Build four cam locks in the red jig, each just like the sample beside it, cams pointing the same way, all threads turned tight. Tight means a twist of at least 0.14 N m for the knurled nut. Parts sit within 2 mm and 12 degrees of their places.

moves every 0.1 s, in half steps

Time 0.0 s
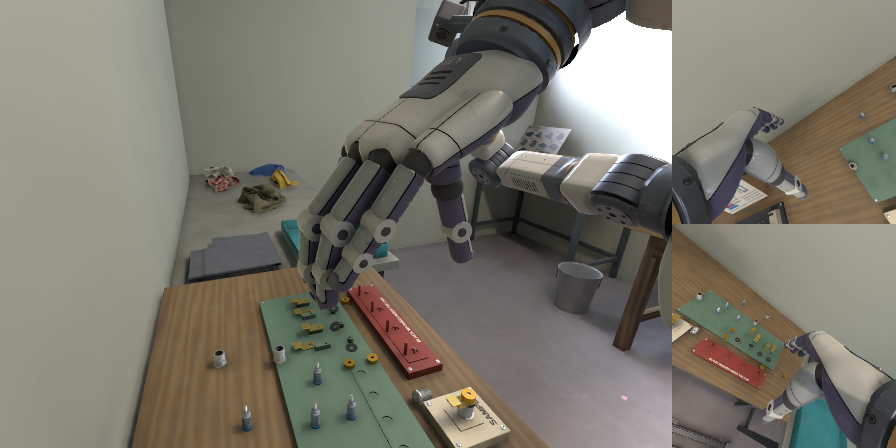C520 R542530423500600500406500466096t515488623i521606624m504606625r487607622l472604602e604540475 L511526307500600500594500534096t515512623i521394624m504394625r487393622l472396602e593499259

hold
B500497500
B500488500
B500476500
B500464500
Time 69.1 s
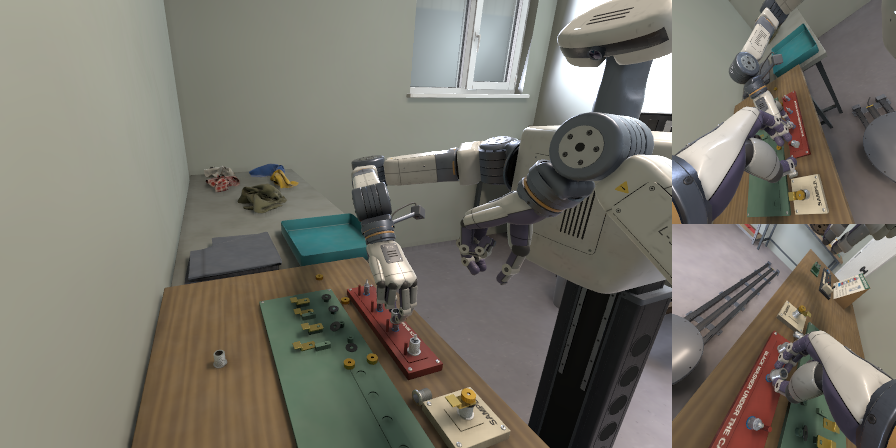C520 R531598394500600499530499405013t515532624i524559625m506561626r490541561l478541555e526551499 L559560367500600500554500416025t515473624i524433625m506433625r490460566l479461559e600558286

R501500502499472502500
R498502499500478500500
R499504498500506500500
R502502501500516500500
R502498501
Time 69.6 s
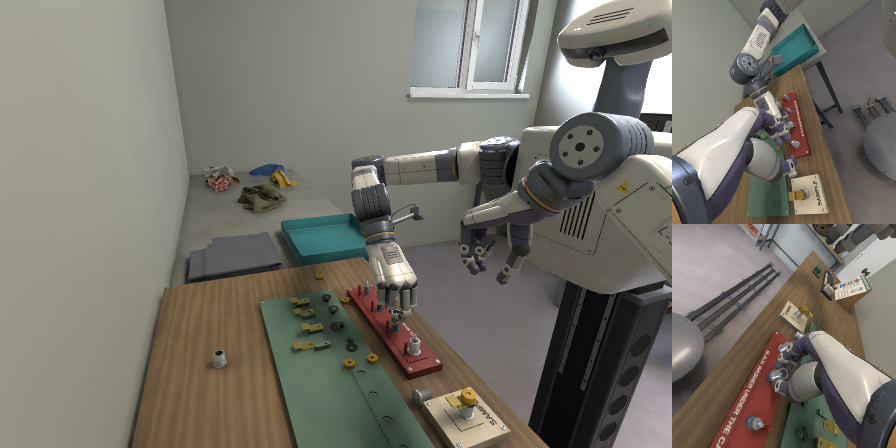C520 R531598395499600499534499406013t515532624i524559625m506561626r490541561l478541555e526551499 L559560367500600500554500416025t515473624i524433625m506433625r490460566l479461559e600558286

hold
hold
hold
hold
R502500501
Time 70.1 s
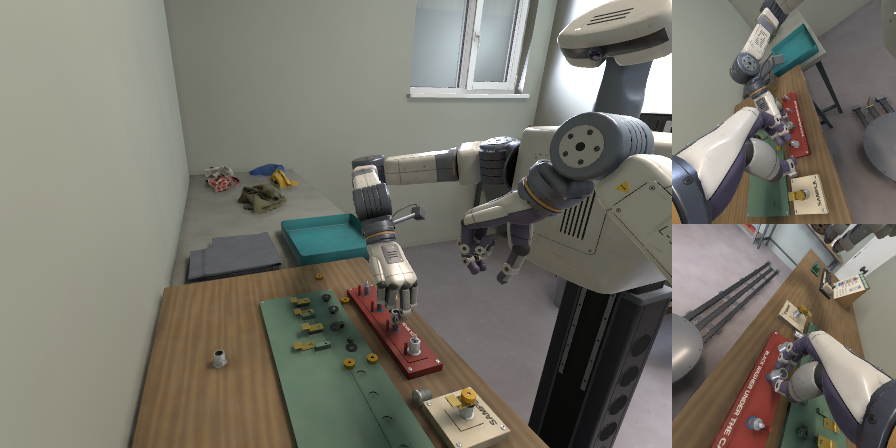C520 R531598395499600499534499406013t515532624i524559625m506561626r490541561l478541555e526551499 L559560367500600500554500416025t515473624i524433625m506433625r490460566l479461559e600558286

hold
hold
hold
R499506502498500501500
R501510502
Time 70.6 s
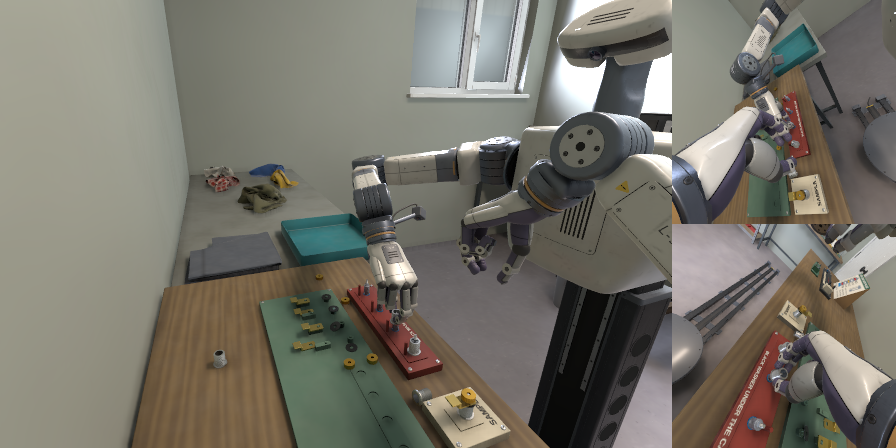C520 R531598395499600498534499406013t515532624i524559625m506561626r490541561l478541555e526551499 L559560367500600500554500416025t515473624i524433625m506433625r490460566l479461559e600558286

R501518502498500501500
R500520500e501502502
R500518500
R500510500
R500506500
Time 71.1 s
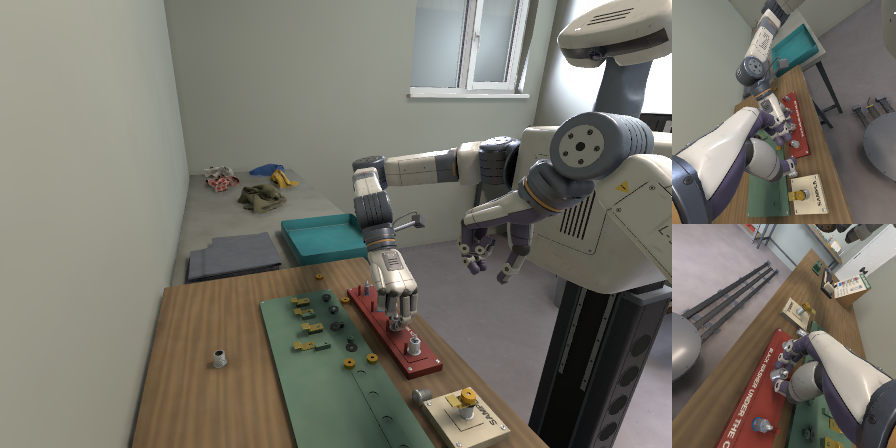C520 R532602395498600497534498406013t515532624i524559625m506561626r490541561l478541555e526552500 L559560367500600500554500416025t515473624i524433625m506433625r490460566l479461559e600558286

hold
hold
R500500500500502500500t500502500i500499500m500498499
Rt500499500i500499500m500499500
R500492500t500498500i500502500m500502500
R498480501t500496500i500505500m500505500
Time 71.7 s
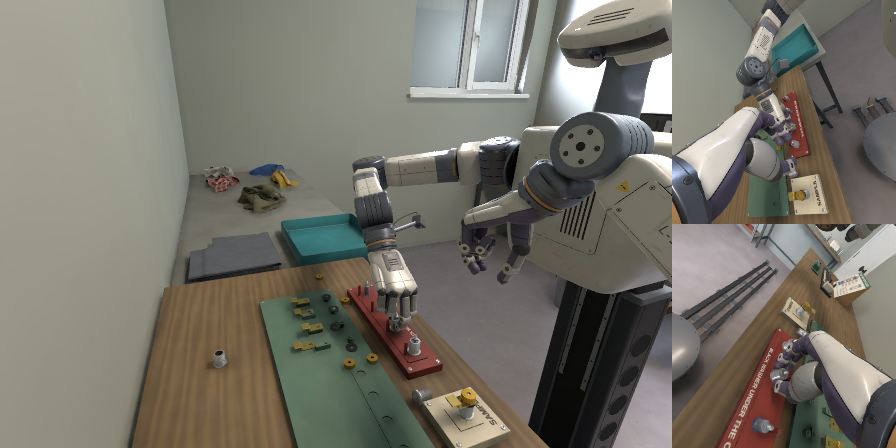C520 R532602395498600497533498406015t515530624i524559625m506561626r490541561l478541555e526552500 L559560367500600500554500416025t515473624i524433625m506433625r490460566l479461559e600558286

R488456499t500492500i500511500m500510500r500500501l500500501
R472442494500502500500t500494500m500508500r500500502l500499502
R438450485500512500500m500504500r500499503l501499503
R407474476501524498500r500500502l501499503
R385492472501536498500r500500502e485486471
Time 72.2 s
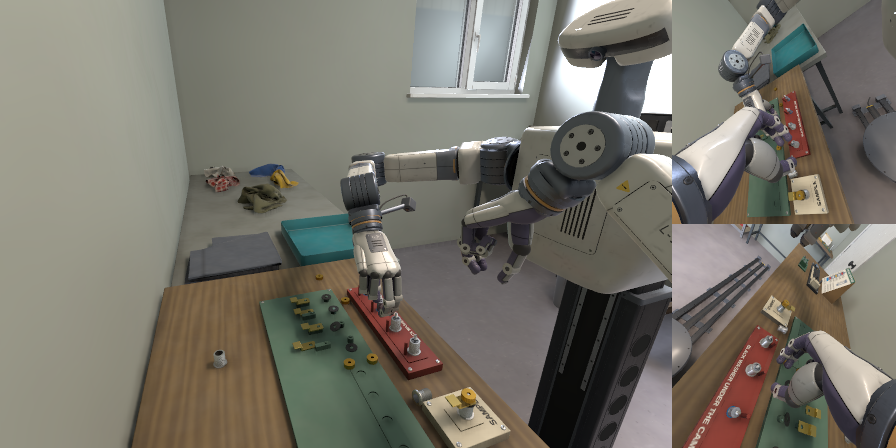C520 R520592392498600498525498403031t514524624i524570625m506570626r490540564l479539558e524548497 L559560367500600499554500416025t515473624i524433625m506433625r490460566l479461559e600558286

R381498471500544500500r500500502
R383498472500548500500
R385500472500548500500
R381500473500548500500
R381500473500548500500
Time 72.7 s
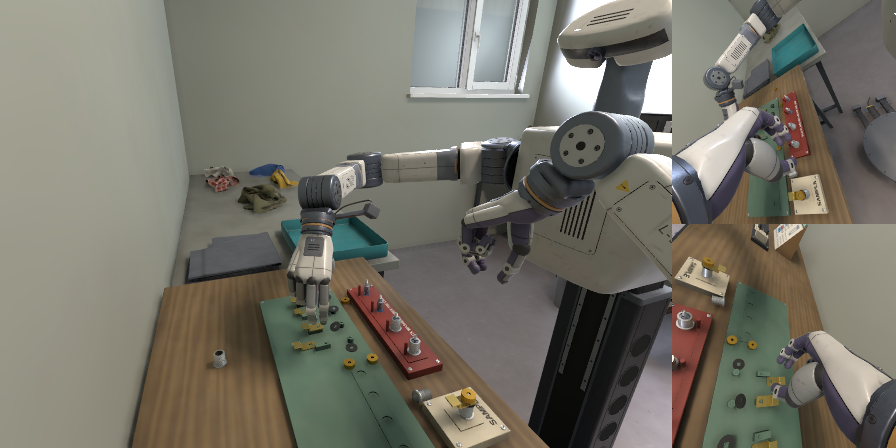C520 R491592385499600499486498401031t514524624i524570625m506570626r490540566l479539559e521547487 L559560367500600499554500416025t515473624i524433625m506433625r490460566l479461559e600558286

R381500471500550500500e484486439
R383500472500548500500
R383500472502548501500
R383504472502548501500
R395522473501540502500
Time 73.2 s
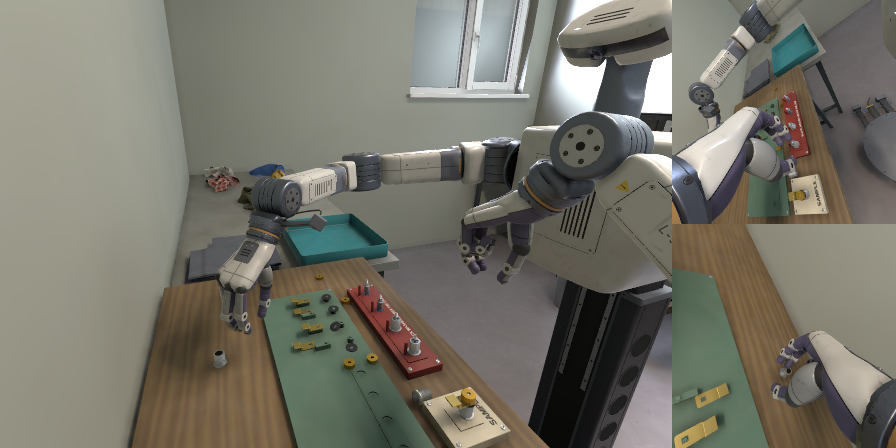C520 R461592379501600500447500415031t514524624i524570625m506570626r490540566l479539559e517544469 L559560367500600499554500416025t515473624i524433625m506433625r490460566l479461559e600558286

R413546478499530502500
R447564488499518502500
R478568496e505524474
R496556499
R499538502499502502500
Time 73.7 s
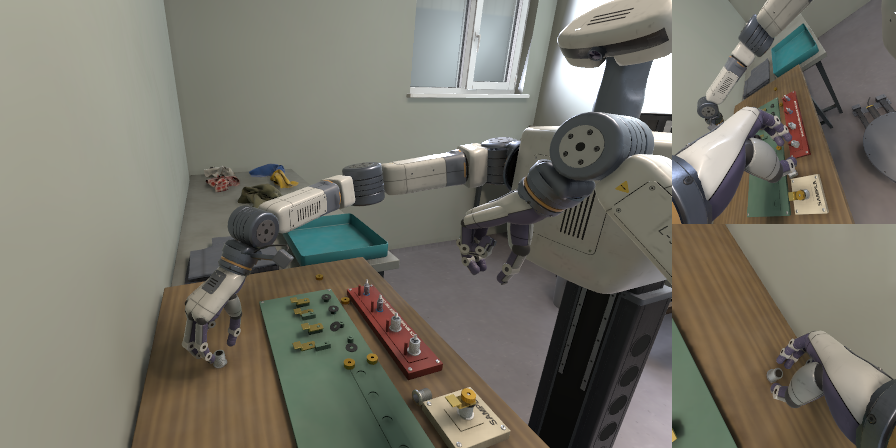C520 R449605376500600500435500424031t514524624i524570625m506570626r490540566l479539559e518549457 L559560367500600499554500416025t515473624i524433625m506433625r490460566l479461559e600558286

R501518498
hold
hold
hold
hold
R500502500t501505500i500495500m500495500
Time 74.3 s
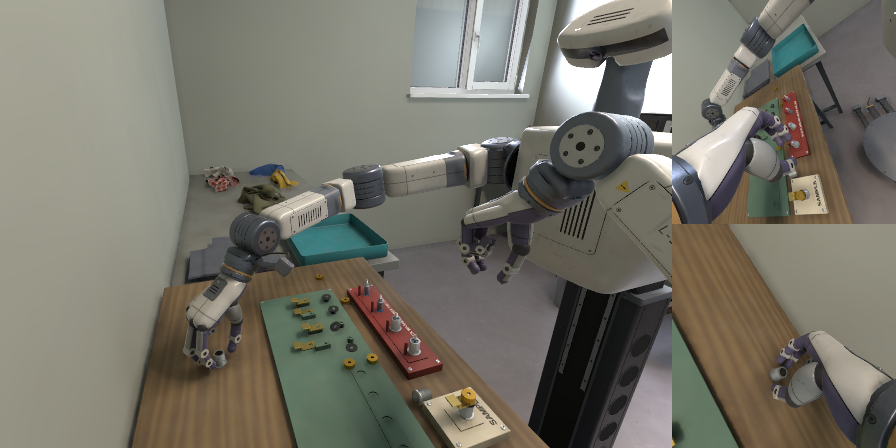C520 R449607376500600499435499424031t514524624i524570625m506570626r490540566l479539559e518550456 L559560367500600500554500416025t515473624i524433625m506433625r490460566l479461559e600558286

R499502498502500499500
Ri500495500m500494500
Rt500504500i500495500m500494500
Ri500495500m500494500
Rt500503500i500494500m500494500
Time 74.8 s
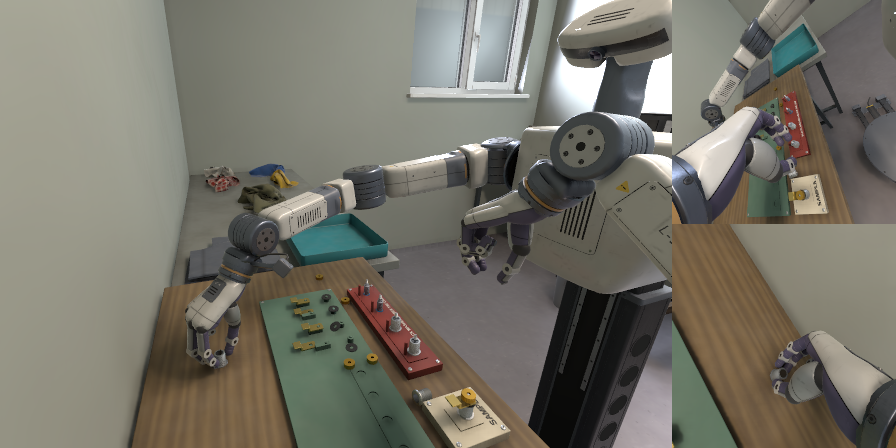C520 R449608375500600500435501424016t515530624i524561626m506561626r490540566l479539559e518550455 L559560367500600500554500416025t515473624i524433625m506433625r490460566l479461559e600558286

Rt500504500i500494500m500494500
Rt500499500i500494500m500499499
Rt500502500i500499500m500498499
R500500500t500506498i499499499m500497498r500500499l500500499
R500490500r500500497l500500498
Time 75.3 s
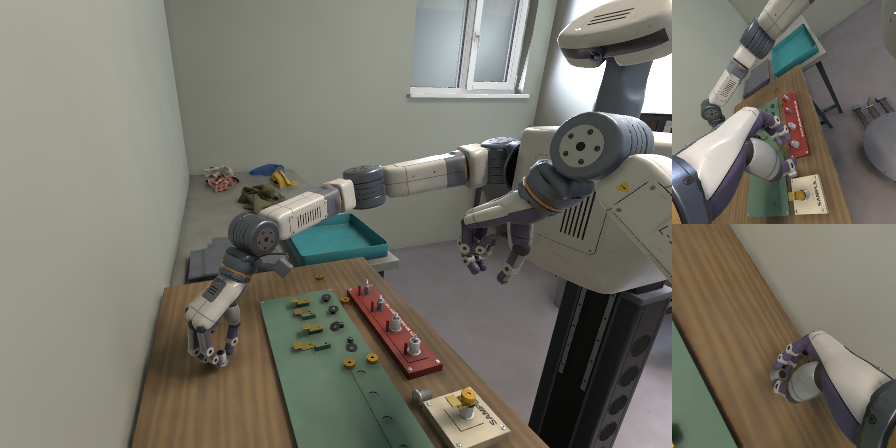C520 R449607375500600501435501424013t515531624i524558626m506558626r490540565l479539559e518550455 L559560367500600500554500416025t515473624i524433625m506433625r490460566l479461559e600558286

R500476500t501507498i499497499l500500497
R500452500500498500500t500505499m500496499r500500497
R503432503500496500500r500501498l500501498
R522420510500488500500
R546426521500478500500
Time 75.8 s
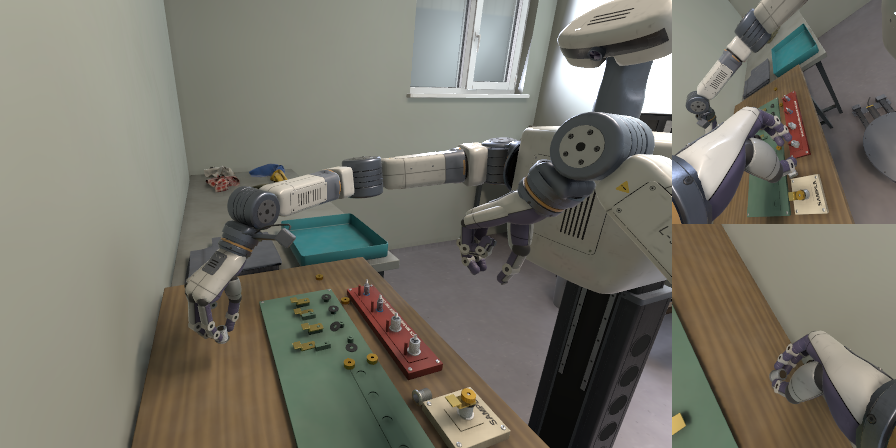C520 R452593376500600501439500421012t515530624i524557626m506558626r490541561l478540555e517545459 L559560367500600500554500416025t515473624i524433625m506433625r490460566l479461559e600558286

R573454537500468500500e499484587
R591480546500460500500e506496599
R601498549501456498500e513508597
R603502547499456498500e517510590
R605502548499454498500
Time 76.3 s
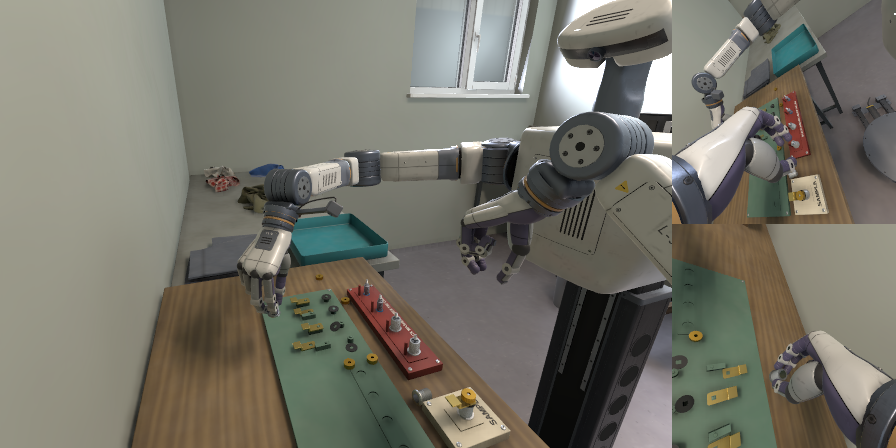C520 R475589388499600500469500405012t515530624i524557626m506558626r490541561l478540555e519544481 L559560367500600500554500416025t515473624i524433625m506433625r490460566l479461559e600558286

R605502550501454498500
R605504550501454498500
R603502549501456498500
R603504549501456498500
R603502547501456498500e525502553
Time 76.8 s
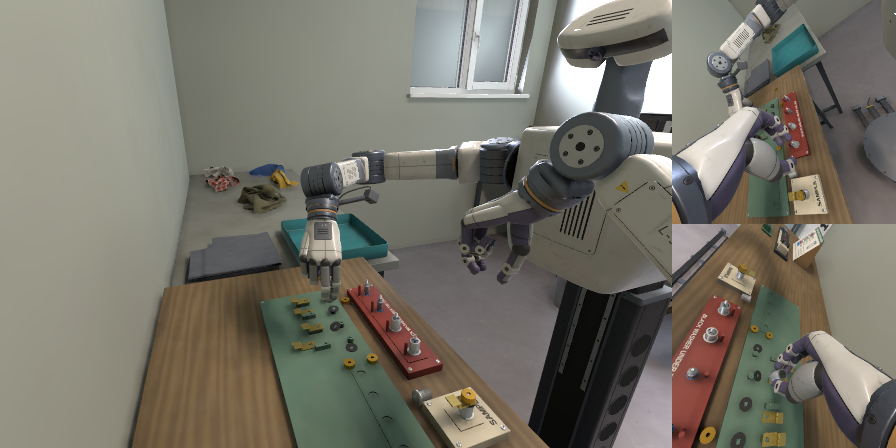C520 R501589400499600500507500400012t515530624i524557626m506558626r490541561l478540555e525547498 L559560367500600500554500416025t515473624i524433625m506433625r490460566l479461559e600558286

R603504547501456498500e527500553
R601502547499460498500e527496551
R594506544501470498500e527502545
R581508539501482498500e528502543
R553514525501492498500
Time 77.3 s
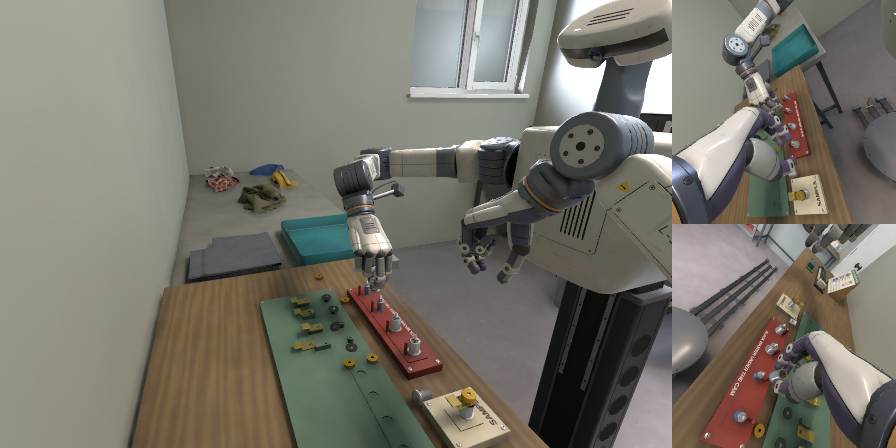C520 R523590411499600500532500405012t515530624i524557626m506558626r490541561l478540555e532546511 L559560367500600500554500416025t515473624i524433625m506433625r490460566l479461559e600558286

R528518512
R510516503
hold
hold
hold
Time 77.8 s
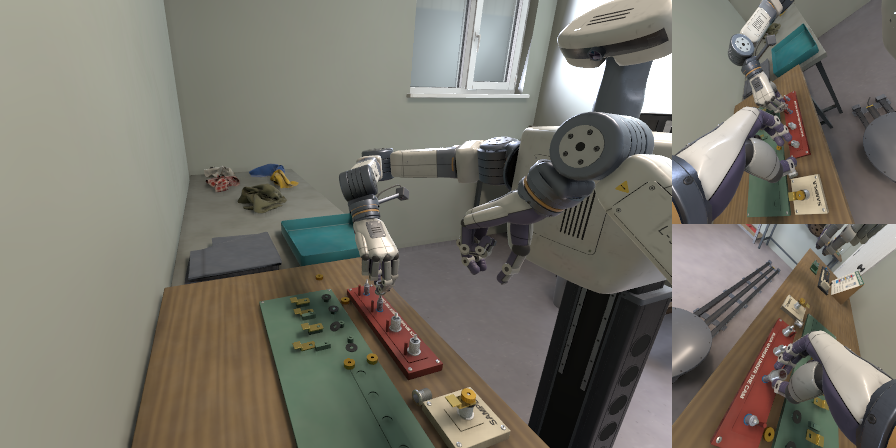C520 R525592412500600500533500406012t515530624i524557626m506558626r490541561l478540555e533547513 L559560367500600500554500416025t515473624i524433625m506433625r490460566l479461559e600558286

hold
R501508498496500501500
R503518497493498504500
R502522499
R502518501498502501500
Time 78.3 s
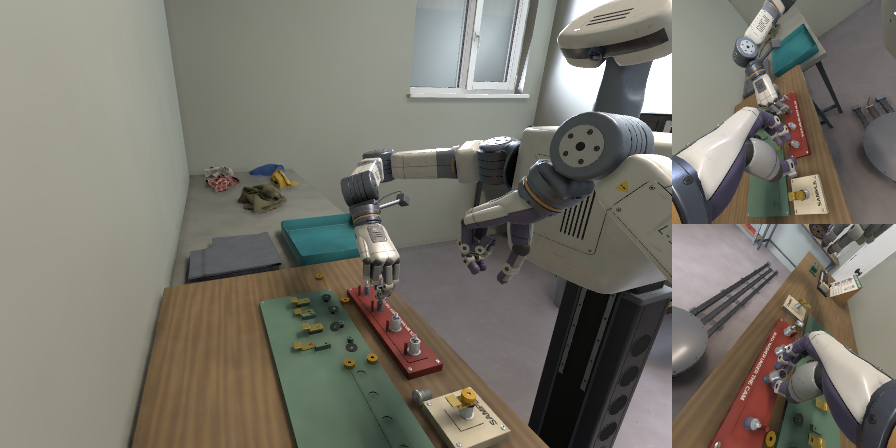C520 R526595411498600497534497406012t515530624i524557626m506558626r490541561l478540555e534549514 L559560367500600499554500416025t515473624i524433625m506433625r490460566l479461559e600558286

R500512500500514500500
R501508498500520500500
R500504500500494500500
R500502500500466500500
R500502500500488500500
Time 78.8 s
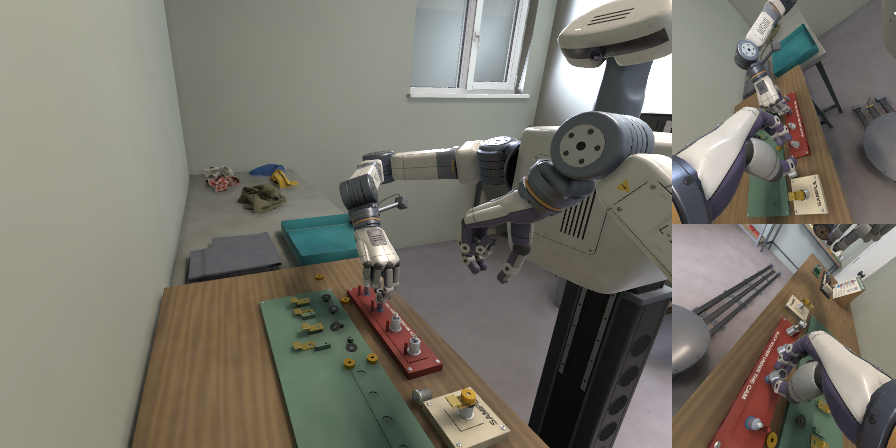C520 R526597411498600496539497408012t515530624i524557626m506558626r490541561l478540555e534550513 L559560367500600499554500416025t515473624i524433625m506433625r490460566l479461559e600558286

R501504498500524500500
R502502501500510500500
R501500502500474500500e489496487
R498502499500478500500
R499504498500504500500
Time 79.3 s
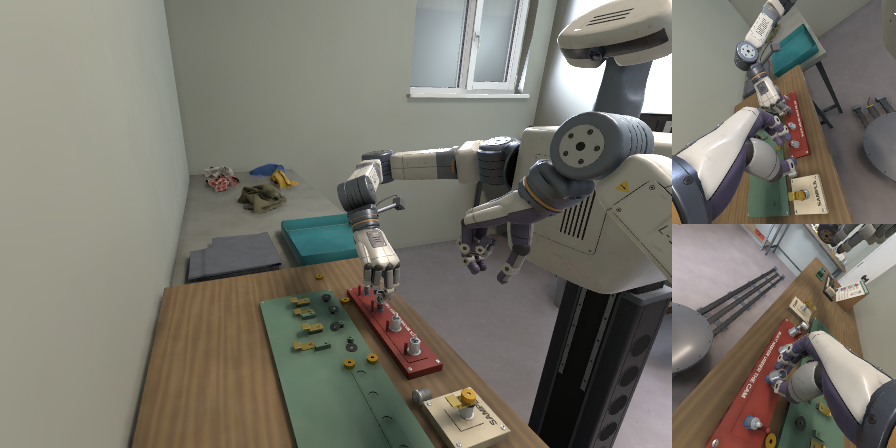C520 R526598411498600497539498408012t515530624i524557626m506558626r490541561l478540555e533549513 L559560367500600500554500416025t515473624i524433625m506433625r490460566l479461559e600558286

R500502500500516500500
hold
hold
hold
hold
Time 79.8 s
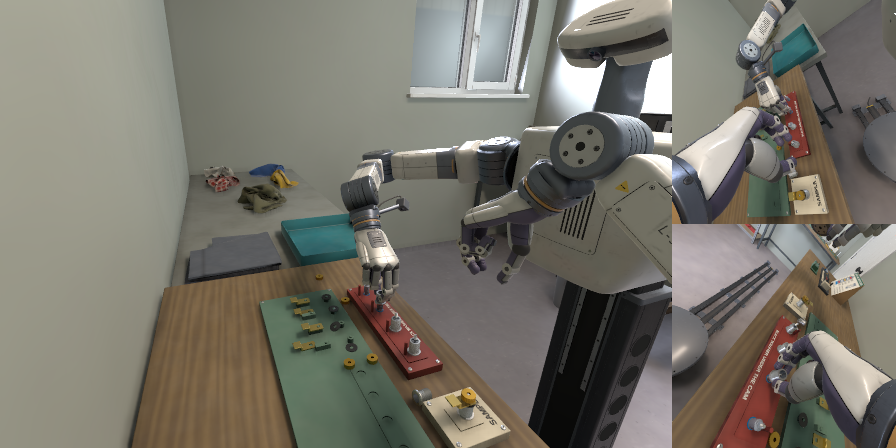C520 R526598411498600497533498406012t515530624i524557626m506558626r490541561l478540555e534549514 L559560367500600500554500416025t515473624i524433625m506433625r490460566l479461559e600558286

hold
hold
R502506501
R501512498499500498500
R500518500
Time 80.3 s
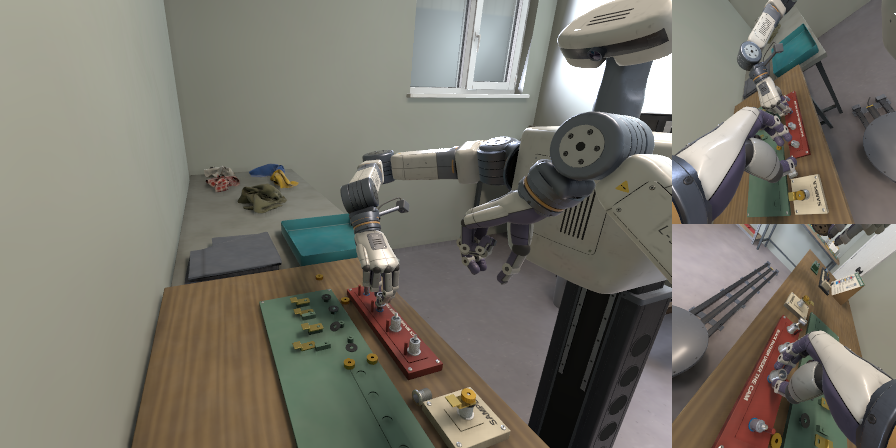C520 R526599411499600496533497406012t515530624i524557626m506558626r490541561l478540555e534550514 L559560367500600500554500416025t515473624i524433625m506433625r490460566l479461559e600558286

R500520500
R500516500
R500510500
R500506500
Rt501506499i500498499m500497499r500500499
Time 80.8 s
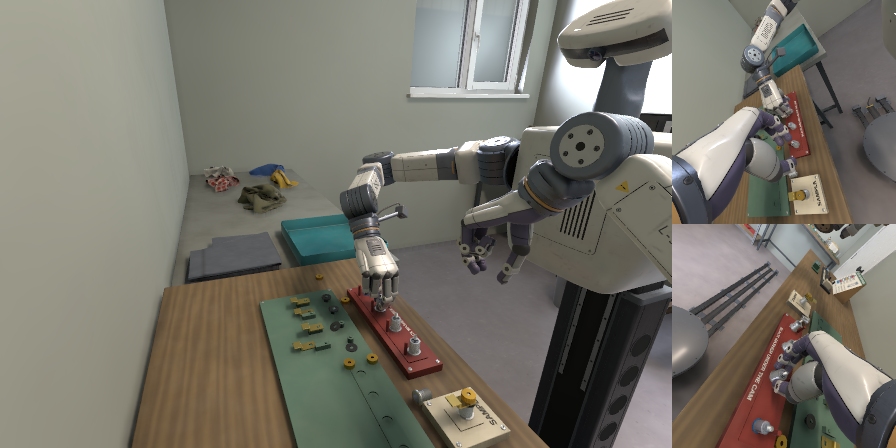C520 R526602411499600496533497406012t515530624i524557626m506558626r490541561l478540555e535551514 L559560367500600500554500416025t515473624i524433625m506433625r490460566l479461559e600558286

hold
hold
L500488500
L500472500
L500446500
L501424498
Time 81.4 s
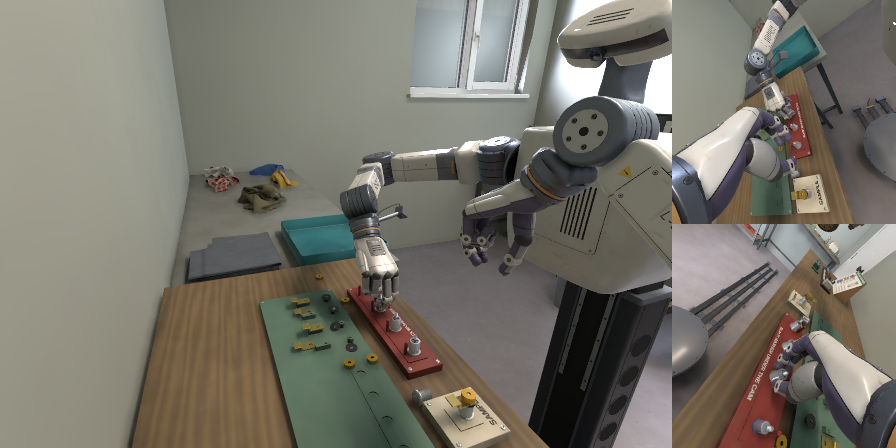C520 R526602411499600496533497406012t515530625i524557625m506558626r490541561l478540555e535551514 L559555367500600500554500416025t515473624i524433625m506433625r490460566l479461559e598555286

L502408486
L504406470
L509436436
L515472409
L516496397
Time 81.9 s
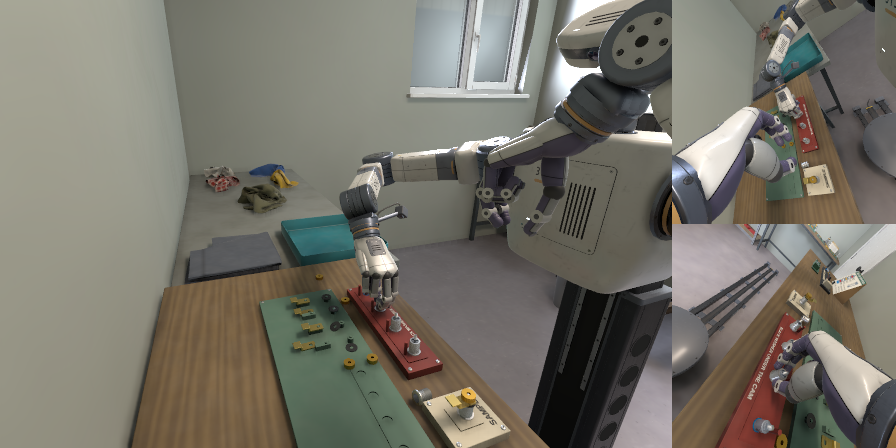C520 R526602411499600496533496406012t515531625i524557625m506558626r490541561l478540555e535551514 L561537356500600500555500416025t515473624i524433625m506433625r490460566l479461559e600546283

L515504407
L509514438
L504518472
L500514492
hold
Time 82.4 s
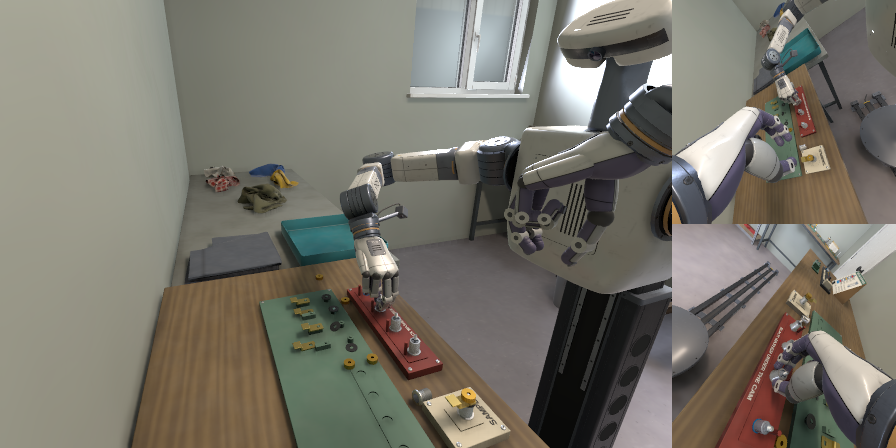C520 R526602411499600496533497406012t515531625i524557625m506558626r490541561l478540555e535551514 L563540342500600500554500416025t515473624i524433625m506433625r490460566l479461559e612549278

hold
hold
Rt501503499i500499500m500498499
R500498500t500501500i500501500m500499500
R500492500t500498500i500502500m500502500
R500482500t500496500i500504500m500504500
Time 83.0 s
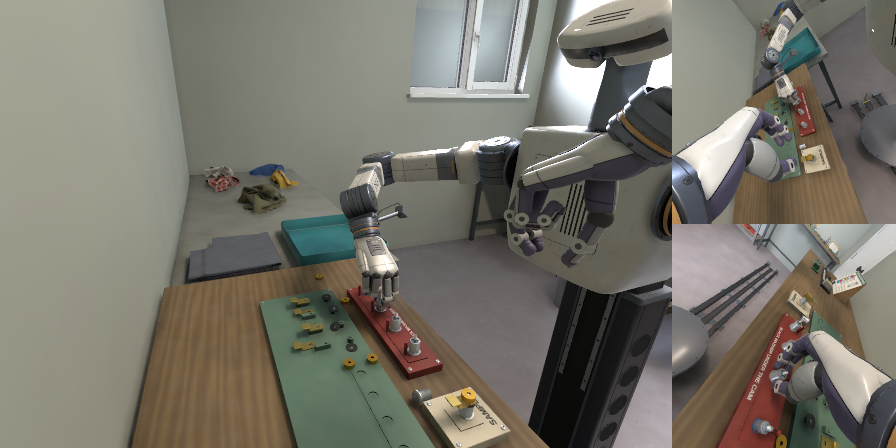C520 R526602411499600496533497406014t515530625i524559625m506559626r490541561l478540555e535551514 L563540342500600499554500416025t515473624i524433625m506433625r490460566l479461559e612549278

R500462500t500490500i500511500m500513499r500500501l500500501
R500448500t500493500m500511499r500500502l500500502
R500460500t500497500r500499504
R500480500t500501500m500501500l500500502
Rr500500502
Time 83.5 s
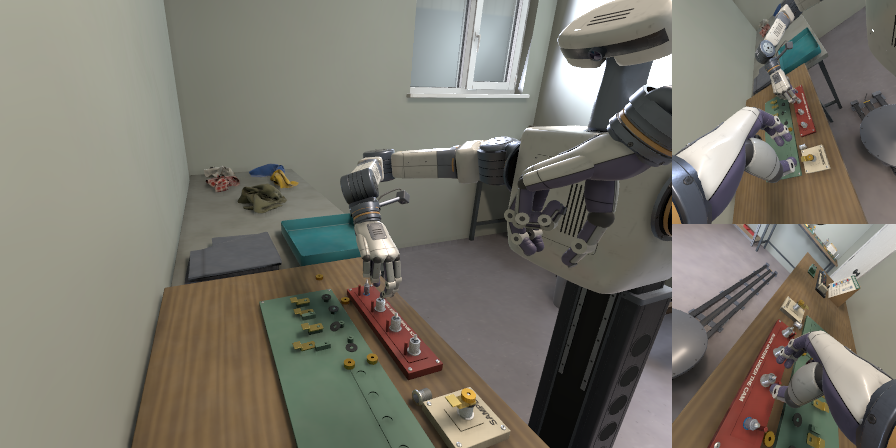C520 R526593411499600496533497406033t515523625i524569625m506571625r490540564l478540557e534548514 L563540342500600499554500416025t515473624i524433625m506433625r490460566l479461559e612549278

Ri499500500r500500502
Rl501499502
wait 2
Ri500502501
Rt500492501i499511502m499491494
Rt500479501i496523501m499478478
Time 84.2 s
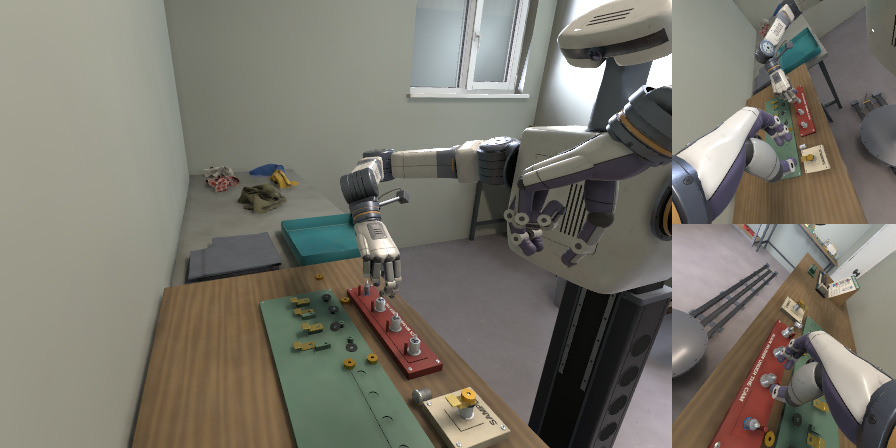C520 R526593411499600496533497406036t515519625i523577627m506564622r490540566l479539560e534548514 L563540342500600499554500416025t515473624i524433625m506433625r490460566l479461559e612549278

Rt500470499i496529498m499477463
Rt500473497i496524496m499484461
hold
Ri495506498m501499487
Rm501500494
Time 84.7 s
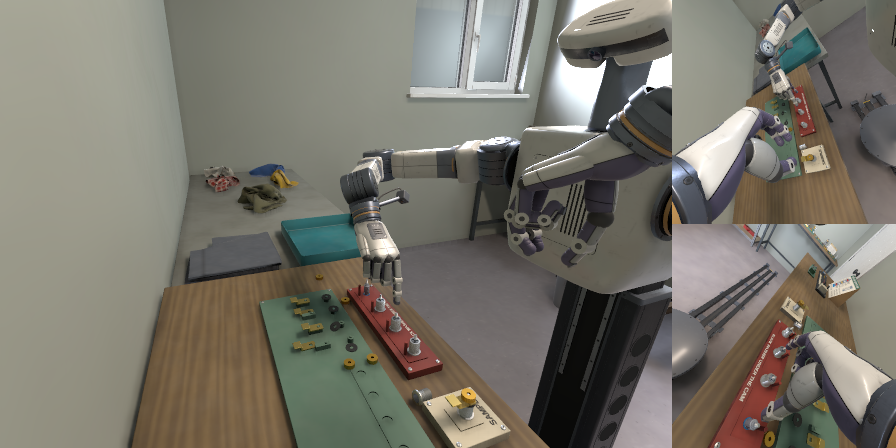C520 R526593411499600496533497406071t515489623i516606623m506543577r490540566l479539560e534548514 L563540342500600499554500416025t515473624i524433625m506433625r490460566l479461559e612549278

hold
hold
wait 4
R502490494t500513501i500485502
R502482484t500517501i500481502
R507482460500508500500t500515501i500484501
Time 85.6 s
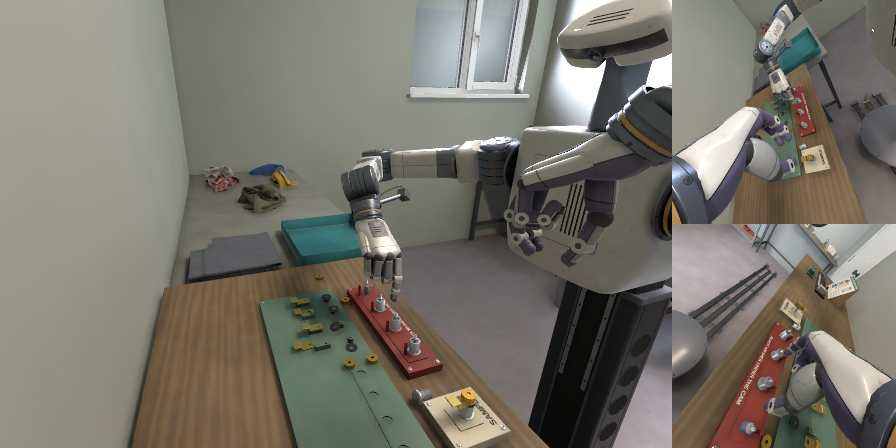C520 R526591409499600496533497406050t515502624i515590625m506543575r490540566l479539560e533548513 L563540342500600499554500416025t515473624i524433625m506433625r490460566l479461559e612549278

R511488437499520502500t500513500i500488500
R515496421498536501500t500514500i500488500e468494450
R515500417498552501500t500513500i500488500
R515500417496562501500t500506500i500497500
R517500417496566501500t500506499i501493499m500500499r500500499l500500499
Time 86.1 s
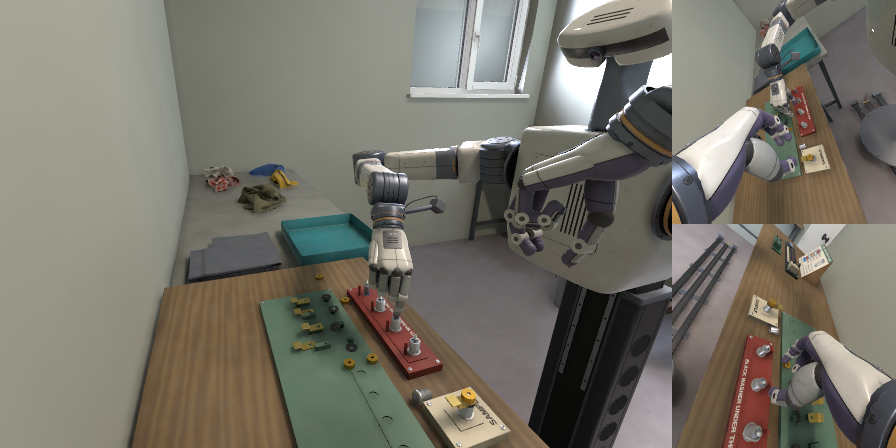C520 R530590390497600496495495400027t515518624i515576625m506543575r490540566l479539560e526547500 L563540342500600499554500416025t515473624i524433625m506433625r490460566l479461559e612549278

R517500416496568501500t500501500i500496500r499500500l500499500
R515498415494570500500t500502500l500499500
R515498415494570500500t500503500i500497500l501500500
R515498415494570500500t501516497i502485497m500500498r500501498l500501498
R515502415496570501500t500504499i500495499m500501500r500501500l500501500
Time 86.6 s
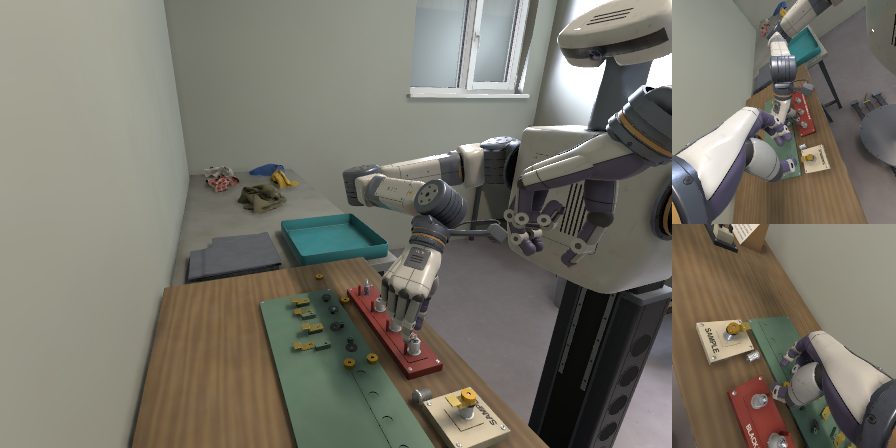C520 R534590368494600494440492421011t515528623i516564624m506543573r490540565l479539559e519553471 L563540342500600499554500416025t515473624i524433625m506433625r490460566l479461559e612549278

R514510419498568501500t500497501i499504501m500501501l500500501
R514532435498560501500
R508556455498550501500m500500501e523532409
R504568478498534501500t500499500
R500566494499520502500
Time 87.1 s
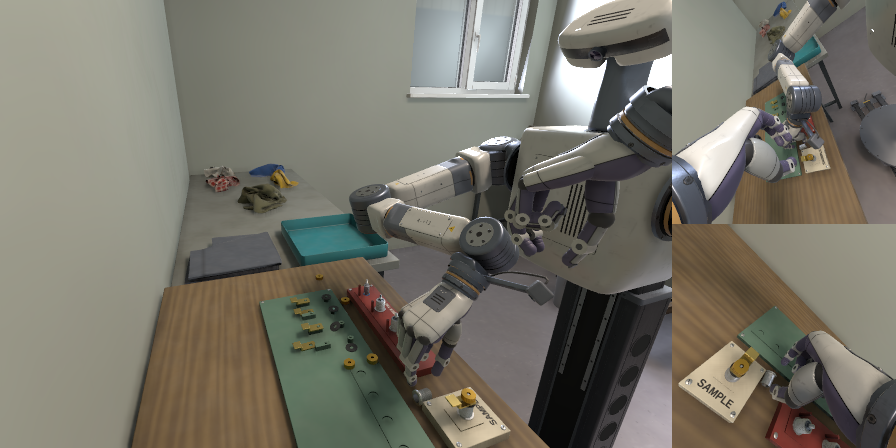C520 R536601356491599495412490453021t515522624i515572626m506544574r490541566l479539560e523561445 L563540342500600499554500416025t515473624i524433625m506433625r490460566l479461559e612549278

R499552502
R500536500
R500524500
R500520500
R500512500
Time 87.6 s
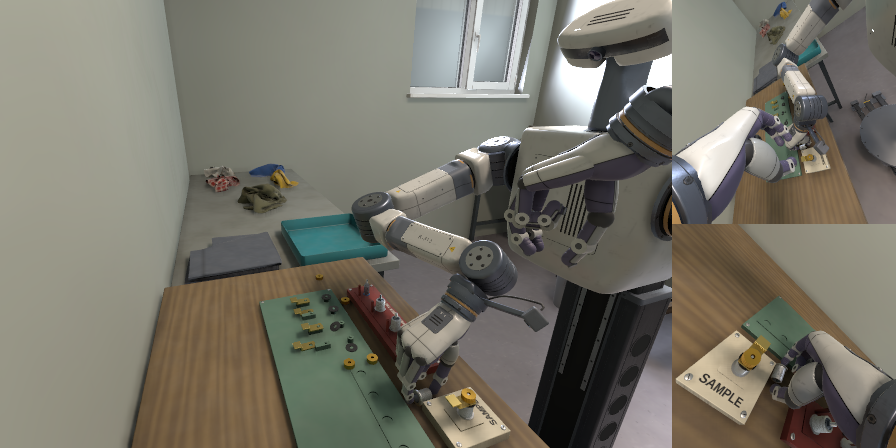C520 R536609356491599495411489455021t515522624i515572626m506544574r490541566l479539560e524566444 L563540342500600500554500416025t515473624i524433625m506433625r490460566l479461559e612549278

hold
hold
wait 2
R500506500501504498500t500504501i500494500
R499506498501508498500
R499506498501508498500t500505500i500493500
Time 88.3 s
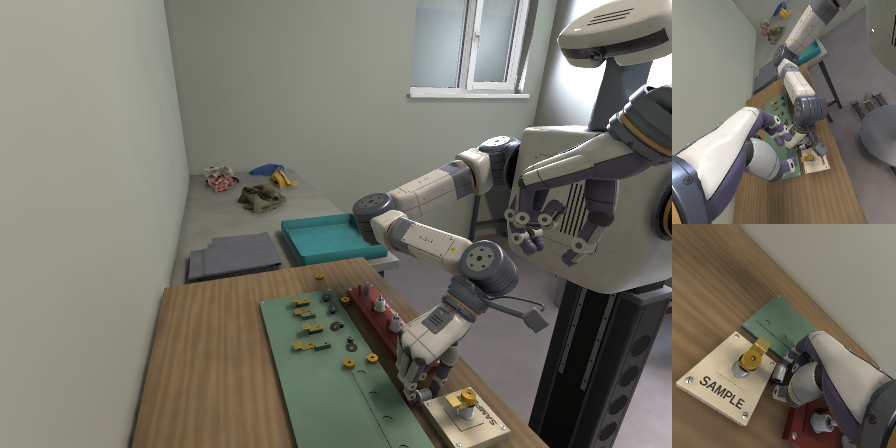C520 R536609356492600496410491458017t513523625i515567626m506544574r490541566l479539560e525567444 L563540342500600499554500416025t515473624i524433625m506433625r490460566l479461559e612549278

R498508499t501507500i500493500
Rt502508500i501494500
Ri501493500
Rt501508499i501493499
Rt501504499i500496499
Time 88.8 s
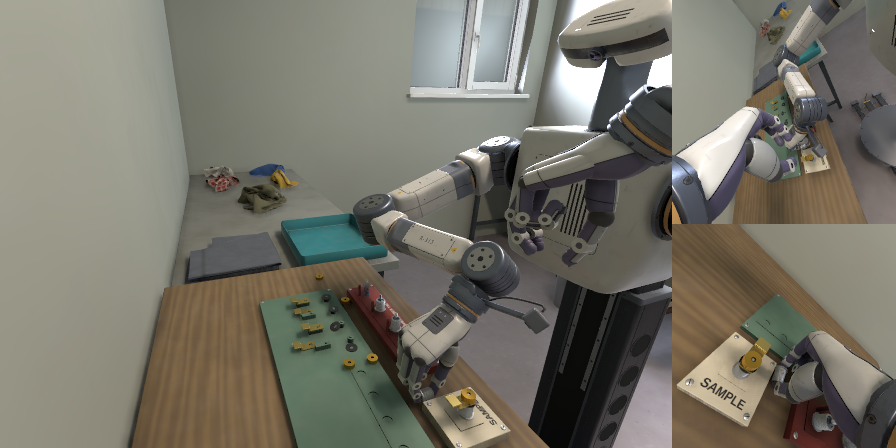C520 R536609356492600496409491458009t514528625i516559626m506544574r490541566l479539560e525567443 L563540342500600499554500416025t515473624i524433625m506433625r490460566l479461559e612549278

Rt502508498i501495498m500500499r500500499l500500499
Rt502509498i501494498m500500497r500500497l501500497
R498500501
R498492499m500500497r500500497l501500497
R496478499t501508498m500500497r500500497l500500498
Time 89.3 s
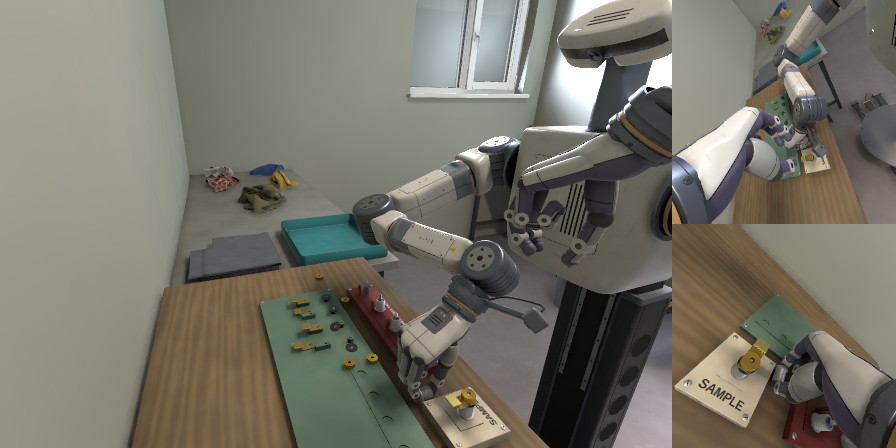C520 R536608356492600496409491459007t515529625i516559626m506544571r490540563l479539556e525567443 L563540342500600499554500416025t515473624i524433625m506433625r490460566l479461559e612549278

R492466500e492476500
R467456499t500508498m500500497r500501498l500501498
R438458499
R409472498
R393490495m500500498r500501498e486476529
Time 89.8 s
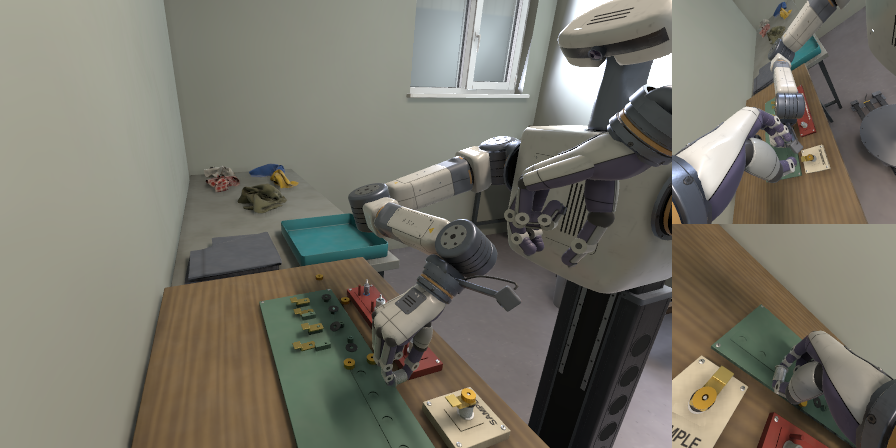C520 R522600355492600496409491459007t514530624i516559626m507544567r490541560l478540554e522561446 L563540342500600499554500416025t515473624i524433625m506433625r490460566l479461559e613549278

R387500496
R393506495
R422518497
R452530499
R479532500
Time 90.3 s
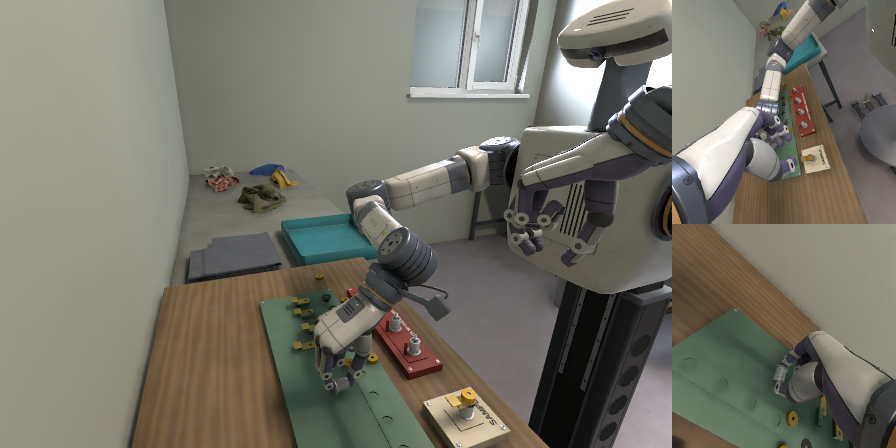C520 R502604355492600496409491459007t514530624i516559626m507544566r490542559l478540554e521559450 L563540342500600499554500416025t515473624i524433625m506433625r490460566l479461559e612549278

R494524500
hold
hold
hold
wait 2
R500504500
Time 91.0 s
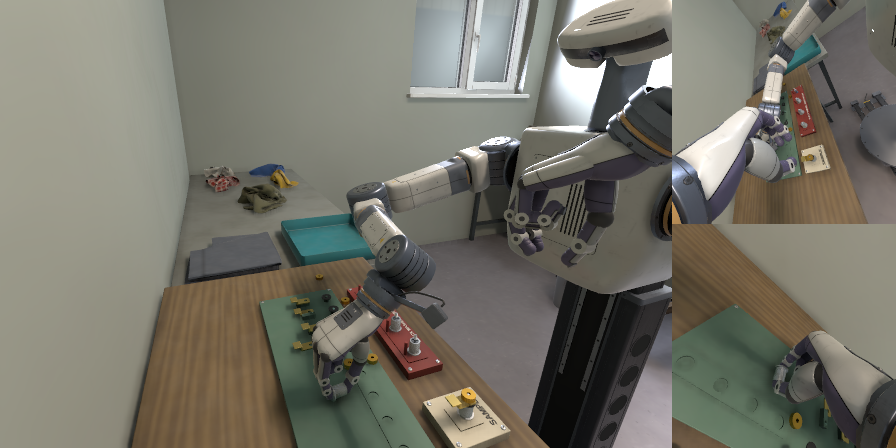C520 R502606354492600496409491459007t514530624i516559626m507544566r490542559l478540554e521561451 L563540342500600499554500416025t515473624i524433625m506433625r490460566l479461559e612549278

R500506500
R500508500
R500506500
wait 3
Rt501503499i501497499
Rt501500500i500499500
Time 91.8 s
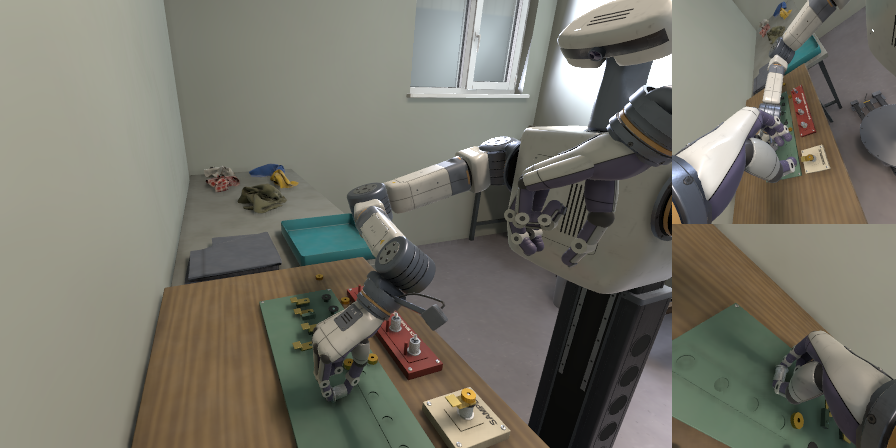C520 R502607354492600496409491459007t514530624i516559626m507544566r490542559l478540554e521561451 L563540342500600499554500416025t515473624i524433625m506433625r490460566l479461559e612549278

Rt500498500i500502500
Rt500496500i499504500
Rt500489500i499513499m500500502r500500502l500500501
R500504500t501484500i499517499l500500502
R502498501t501483500i499512499m500500502l500500503
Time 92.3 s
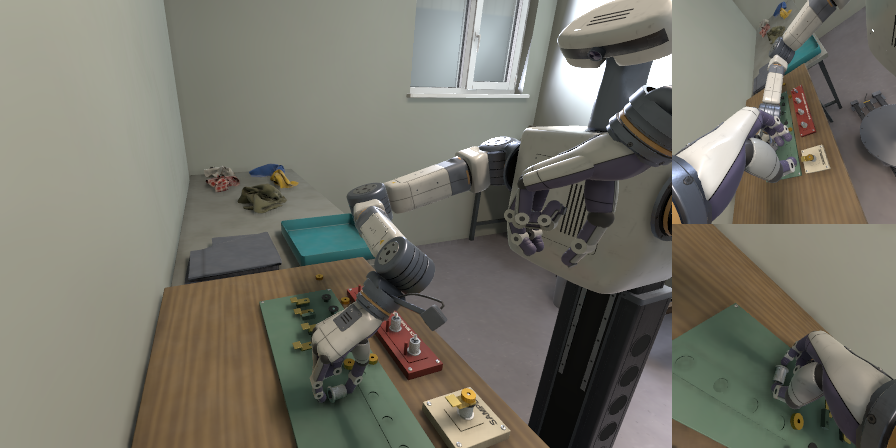C520 R501607354492600496409491459023t514521624i515574625m507544568r490542561l478540555e521561451 L563540342500600499554500416025t515473624i524433625m506433625r490460566l479461559e612549278

R502488501t501485500i500504500m500500506r500500502
R500468500t501491500i500499500e494478498
R500450500t500504501m500500505r500500502l500500502e492470500
R500450500t500508501r500500502e492470498
R502462501t500508500r500500502
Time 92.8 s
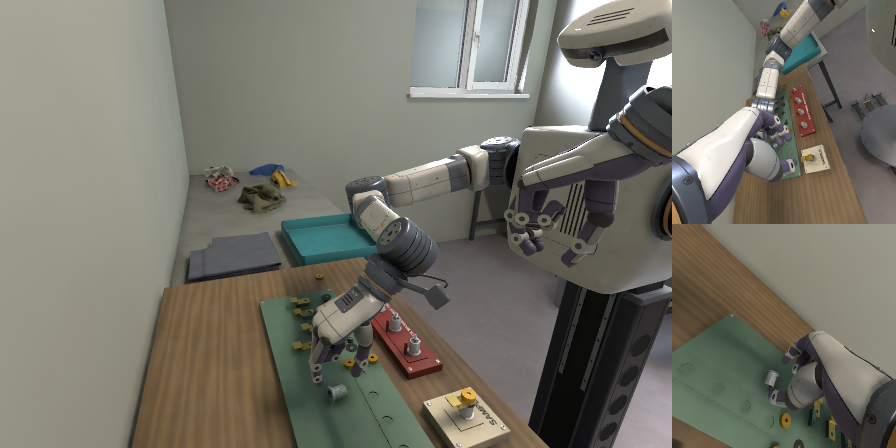C520 R502598354492600496409491459028t515516625i515575625m507544574r490542563l478540558e520557450 L563540342500600499554500416025t515473624i524433625m506433625r490460566l479461559e612549278

R500478500r500500502l501499501
Rt500502500
Rr500499501
Rr500499501
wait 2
R500496500501494502500t500505500i500496501
R500492500504484507500
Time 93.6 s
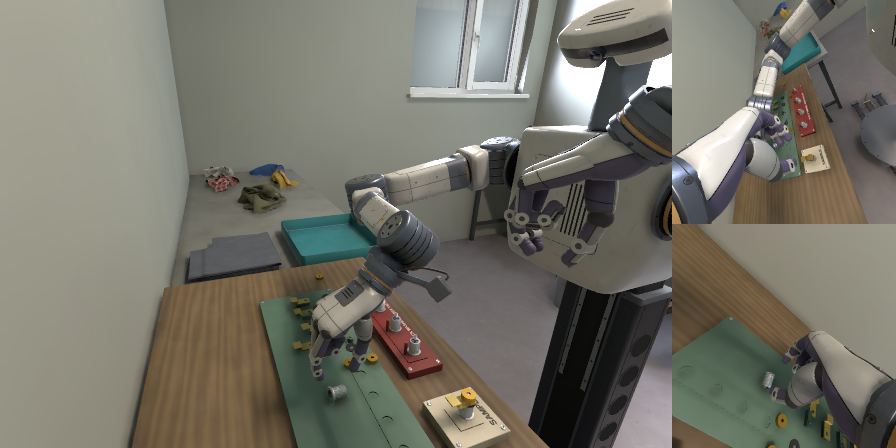C520 R502596354491600496410491457024t515520625i515574625m507544574r490541566l479539559e520555450 L563540342500600499554500416025t515473624i524433625m506433625r490460566l479461559e612549278

R502492501506466514500i500496500
R505498504509450519500t500505499i501495499
R507504504512440524500t499500500i500498500
R505510504513434527500e493482540
R504514501515432527500t500498500e493478540
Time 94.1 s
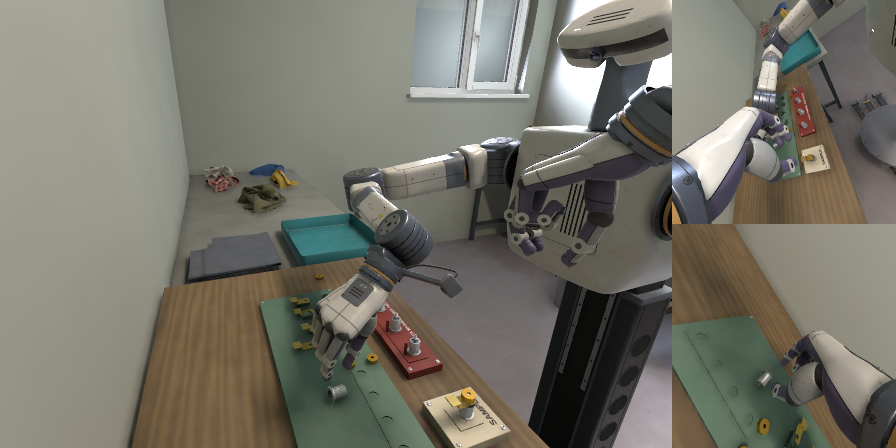C520 R502596355475597498438482423017t515524624i515570626m507544574r490541566l479539559e518552458 L563540342500600500554500416025t515473624i524433625m506433625r490460566l479461559e612549278

R503516503515432527500e494476536
R505516504513432527500
R503514503513432527500
R503514503514432525500
R501514502513432527500e496456513
